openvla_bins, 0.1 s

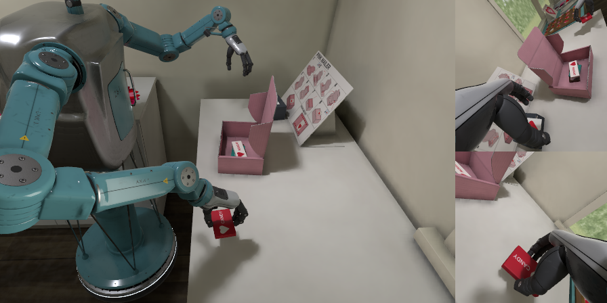R -9 184 742, -1 79 62, 97 -14 19, 50, tips 15 11 124, 21 75 126, 4 75 125. L 41 -345 1184, -1 79 61, -77 -40 50, 71, tips 15 -4 124, 21 -90 125, 4 -90 125. Base. Camera 1446, 2 -79 -61

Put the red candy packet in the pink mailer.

127 113 142 128 129 129 93 128 128 128 128 128 128 128 128 128 128 128 128 128 128 128 190 128 128 128 128 128 128 128 128 128 128 128 128
